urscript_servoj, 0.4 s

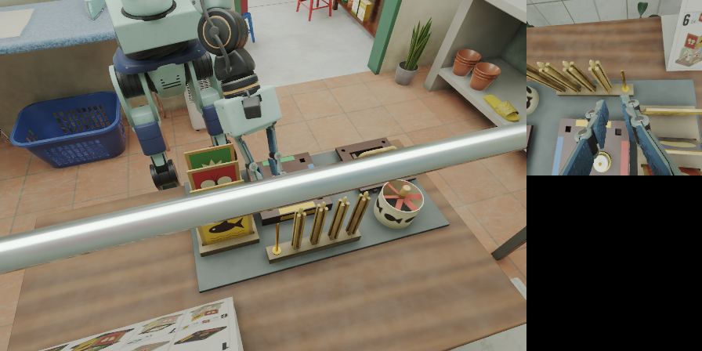R joints -6 40 2 105 -50 2 -129, 661 72 964, 54 5 -84, 10 -100 0, 22. Torso joints 442. Camera 978 -85 1434, -58 26 -77, 42 91 -1
servoj([-0.1012, 0.7033, 0.0265, 1.8409, -0.8813, 0.0418, -2.2503])
rq_move(214)
set_torso([0.442])

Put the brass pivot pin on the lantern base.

servoj([-0.2747, 0.8253, -0.2698, 1.7763, -0.7470, -0.2278, -2.2835])
